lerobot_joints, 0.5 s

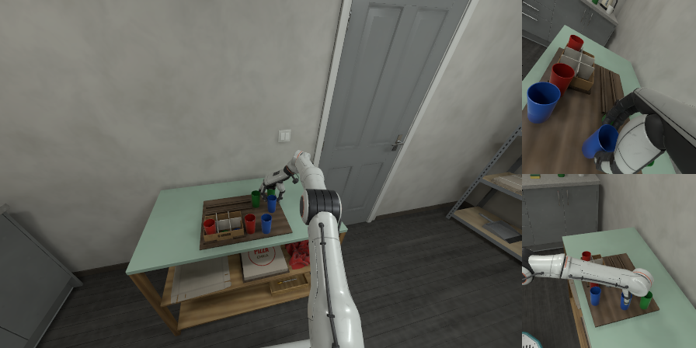R joints 12 57 47 12 88 -118, 797 -21 106, 0 0 -100, 34 94 0, 49, tips 21 31 177, 34 102 178, 9 102 178, -14 57 94, -30 55 85. Torso joints 502. Camera 32 144 770, 84 -11 -54, -13 -99 0
{"j1.pos": 12.1, "j2.pos": 57.2, "j3.pos": 46.9, "j4.pos": 12.3, "j5.pos": 88.1, "j6.pos": -118.2, "grip.pos": 36, "thumb_x.pos": 21.4, "thumb_y.pos": 31.1, "thumb_z.pos": 176.7, "index_x.pos": 33.8, "index_y.pos": 101.7, "index_z.pos": 177.9, "middle_x.pos": 8.7, "middle_y.pos": 102.0, "middle_z.pos": 177.8, "ring_x.pos": -14.2, "ring_y.pos": 56.6, "ring_z.pos": 94.3, "little_x.pos": -30.1, "little_y.pos": 55.1, "little_z.pos": 84.8, "t1.pos": 501.8}

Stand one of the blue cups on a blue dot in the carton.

{"j1.pos": 12.1, "j2.pos": 57.2, "j3.pos": 47.0, "j4.pos": 12.4, "j5.pos": 88.1, "j6.pos": -118.2, "grip.pos": 34, "thumb_x.pos": 21.3, "thumb_y.pos": 32.9, "thumb_z.pos": 176.8, "index_x.pos": 33.6, "index_y.pos": 99.8, "index_z.pos": 177.0, "middle_x.pos": 9.7, "middle_y.pos": 100.4, "middle_z.pos": 177.9, "ring_x.pos": -14.2, "ring_y.pos": 57.6, "ring_z.pos": 94.3, "little_x.pos": -30.1, "little_y.pos": 56.1, "little_z.pos": 84.8, "t1.pos": 501.8}
